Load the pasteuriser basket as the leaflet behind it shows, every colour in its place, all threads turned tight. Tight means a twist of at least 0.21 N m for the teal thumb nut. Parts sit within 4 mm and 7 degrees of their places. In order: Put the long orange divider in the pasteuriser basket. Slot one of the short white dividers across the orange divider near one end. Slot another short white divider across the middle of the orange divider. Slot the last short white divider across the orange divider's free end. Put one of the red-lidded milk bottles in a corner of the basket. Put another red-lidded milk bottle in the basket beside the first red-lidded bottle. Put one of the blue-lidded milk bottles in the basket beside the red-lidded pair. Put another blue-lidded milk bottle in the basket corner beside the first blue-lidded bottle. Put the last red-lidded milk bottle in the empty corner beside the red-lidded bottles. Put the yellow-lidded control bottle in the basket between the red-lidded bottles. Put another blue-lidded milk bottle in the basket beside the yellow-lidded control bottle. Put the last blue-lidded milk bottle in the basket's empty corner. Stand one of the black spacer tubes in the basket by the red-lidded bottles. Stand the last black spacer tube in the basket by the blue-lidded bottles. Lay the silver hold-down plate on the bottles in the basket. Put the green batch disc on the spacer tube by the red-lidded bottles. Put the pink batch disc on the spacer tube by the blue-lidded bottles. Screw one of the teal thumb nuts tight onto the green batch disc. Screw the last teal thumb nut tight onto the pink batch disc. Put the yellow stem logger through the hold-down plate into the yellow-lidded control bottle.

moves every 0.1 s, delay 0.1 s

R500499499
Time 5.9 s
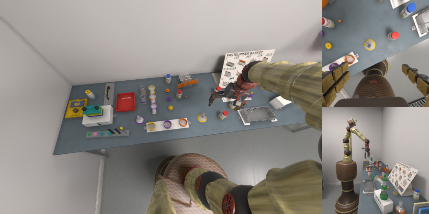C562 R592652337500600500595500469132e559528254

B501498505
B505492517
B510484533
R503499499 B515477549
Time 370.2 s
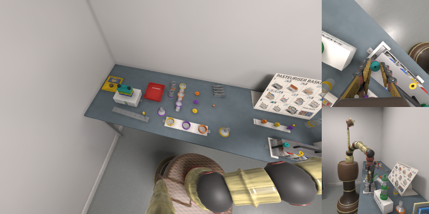C562 R755690276501600500412501452025e652599257

R498497500501554500500
R498497500501555500500
R498497500500555500500
R498497500500553500507
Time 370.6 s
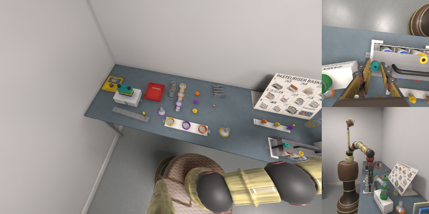C562 R755690276500600500402500520025e653600257

R498497500501541500500
R498497500501528500500
R498497500500520500500
R498497500500519500500
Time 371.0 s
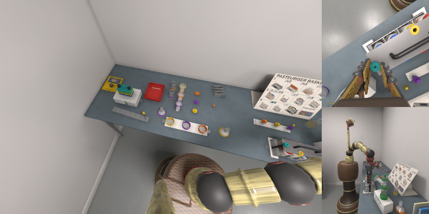C562 R756690276500600500430500571026e653600257

R498497500500518500500
R498497500501517500510
R498497500501511499507
hold
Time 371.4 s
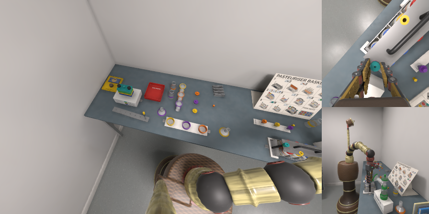C562 R756690276500600500450500587029e653600257

hold
R498499498500496500500
R498499498500477500500
R498498499499457500500
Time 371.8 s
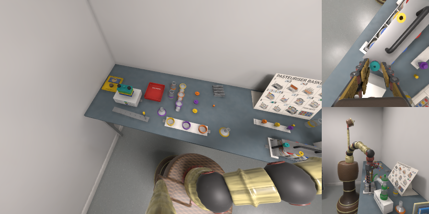C562 R756690276501600501452500588033e653600257

R498498499499445500500
R498498500500443500500
R497498499500442500500
R498497499500442500500
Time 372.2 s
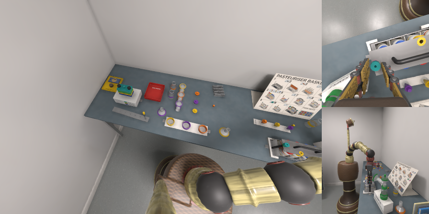C562 R756690276500600500407500538033e653600257

R498497499500443500500
R497499499500443500500
R498498499500443500500
R498497499500442500500
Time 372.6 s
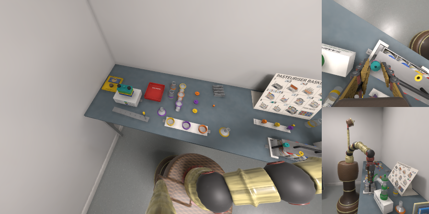C562 R756690276500600500409500459033e653600257

R498498499500442500500
R498498499500443499500
R498497499500443499500
R497497499500442500500
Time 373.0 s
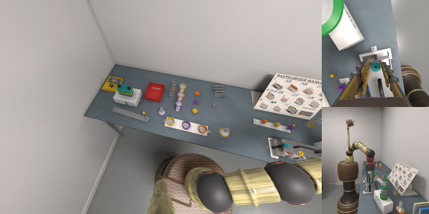C562 R756690276500600500468500405033e653600257

R497498500500442500500
R498499500500443500500
R498498499500443500500
R498498499500443500500
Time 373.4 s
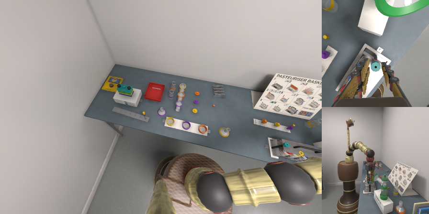C562 R756690276500600500547500411033e653600257

R498498499500442499500
R498497499500442499500
R497497499500443500500
R498498499500443500500
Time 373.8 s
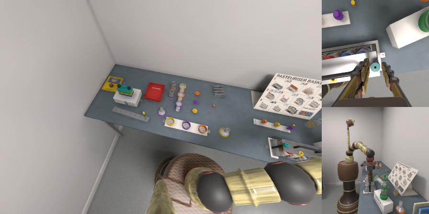C562 R756690276500600500596500473033e653600257

R498499499500442500500
R498498499500442499500
R498497499500443499500
R497497500500443499500
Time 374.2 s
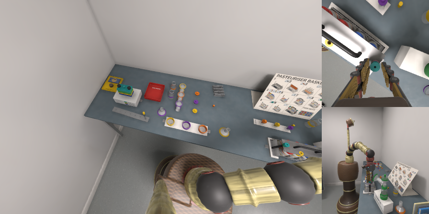C562 R756690276500600500586500552033e653600257

R497498500500443500500
R498498499500446500500
R498498499500465500500
R498498499500486499500
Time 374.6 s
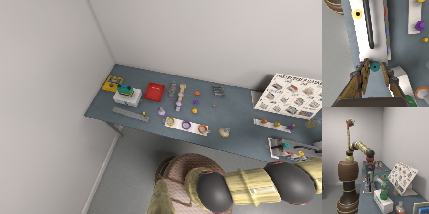C562 R756690276500600500523500597033e654601257

hold
R497497499500500500490
R498498499
hold
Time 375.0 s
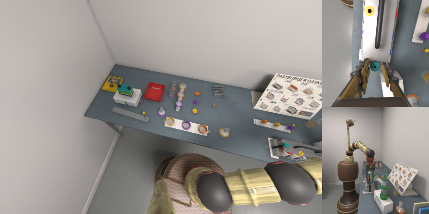C562 R756690276500600500511500599033e653600257

hold
hold
hold
hold
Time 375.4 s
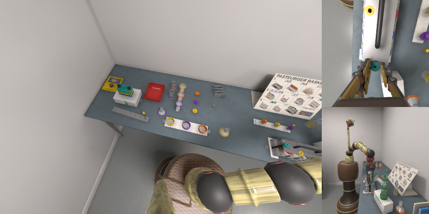C562 R756690276500600500511500599026e653601257

R497497500500500499496
hold
hold
R498497500501523501504
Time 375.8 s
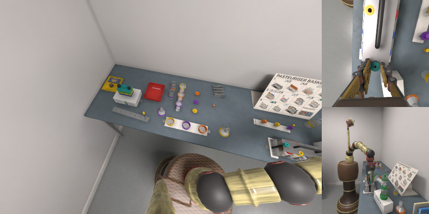C562 R756690276501600500511500599026e653599257

R498497500501545500500
R498497500501557500500
R498497500500558500500
R498497500501558500500
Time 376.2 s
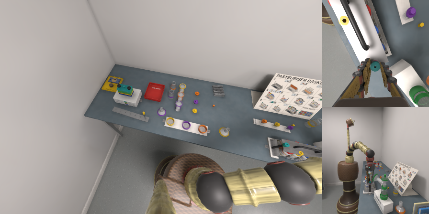C562 R756690276500600500565500576026e653600257

R498497500501558500500
R498497500501558500500
R498497500500558500500
R498497500500558500500
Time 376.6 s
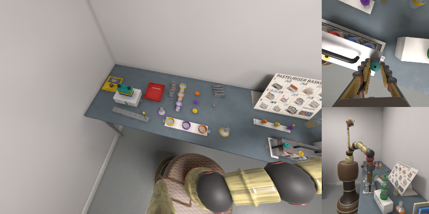C562 R756690276500600500600500505025e653600257

R498497500501555500500
R498497500501543500500
R498497500501529500500
R498497500500521500500
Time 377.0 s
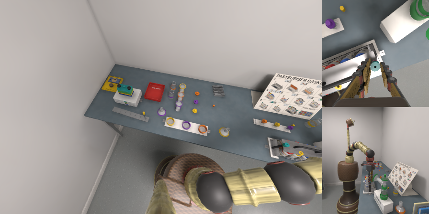C562 R756690276500600500581500441025e653600257

R498497500500519500500
R498497500501519500500
R498497500501522499500
R498497500501534499500
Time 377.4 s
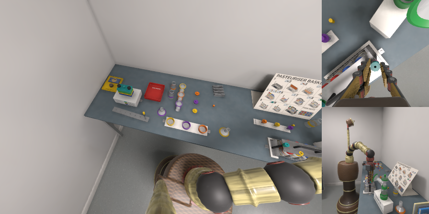C562 R756690276500600500561500421025e653600257

R498497500501548500500
R499496500500556500500
R499496500500557500500
R499496500501557499500
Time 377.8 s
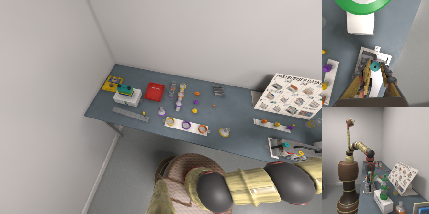C562 R756690276500600500499500400025e653600257

R498496500501558499500
R498496500500558499500
R499496500500558500500
R498496500501557499500
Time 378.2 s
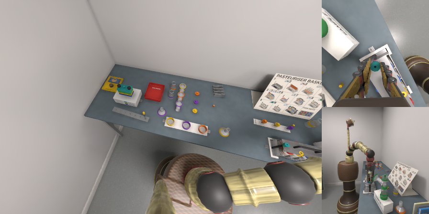C562 R755690276500600500427500432025e653600257

R498496499501557499500
R498496499500558500500
R498496499500558500500
R498496499500558500500
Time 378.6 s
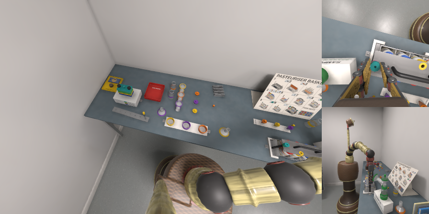C562 R755690276500600500400500507025e653600257

R498496499500557500507
R498496499500557500500
R498496499500554499510
R498496499500535499508
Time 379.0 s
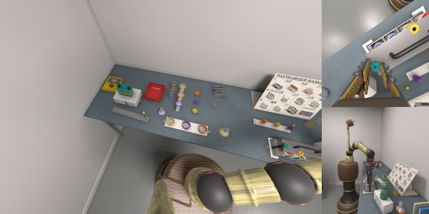C562 R755690276500600500436500577025e653600257

R498496499500514500500
hold
hold
R498499500500500500500
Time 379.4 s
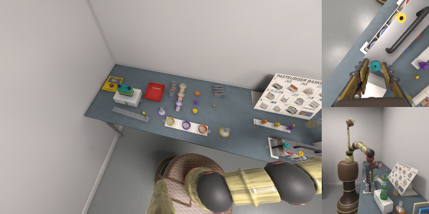C562 R756690276500600500454500589034e654600257

R497498500500496500500
R497498499500478500500
R497498499500457500500
R498498499500445499500
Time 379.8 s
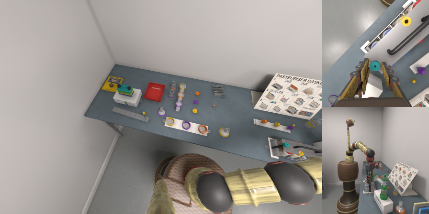C562 R756690276500600500437500578034e653600257

R498498499500442499500
R498498499500442500500
R498498499500443500500
R498498499500443500500
